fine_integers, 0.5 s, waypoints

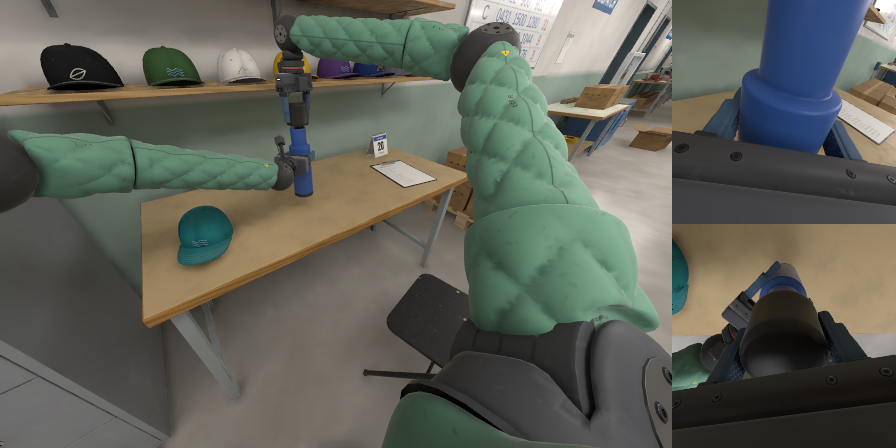R 875 -426 358, 1 0 -100, 21 -98 0, 72. L 887 -439 228, 67 -74 0, -74 -67 0, 72. Camera 136 -57 508, 66 -47 -59, -58 -81 0
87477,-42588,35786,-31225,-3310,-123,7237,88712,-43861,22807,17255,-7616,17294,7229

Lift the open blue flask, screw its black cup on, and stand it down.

87607,-42351,34677,-31246,-3312,62,6276,88732,-43860,22836,17275,-7590,17312,6229
